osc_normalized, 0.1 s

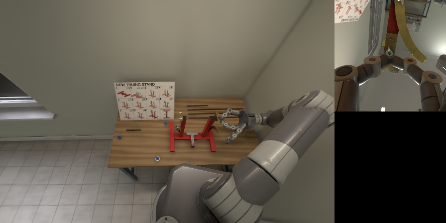R 489 -55 256, -21 98 -6, -97 -21 -11, 0, tips 0 -12 172, 30 122 159, 0 9 173, -30 125 157. Base. Camera 9 172 982, 54 12 -83, 22 -98 0

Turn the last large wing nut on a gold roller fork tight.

[-0.005, 0.003, -0.002, 0.070, -0.345, 0.030, 0.95, 0.000, -0.011, 0.007, 0.000, 0.000, 0.000, 0.000, 0.015, 0.008, 0.000, 0.000, 0.000, 0.000, 0.000, 0.000]
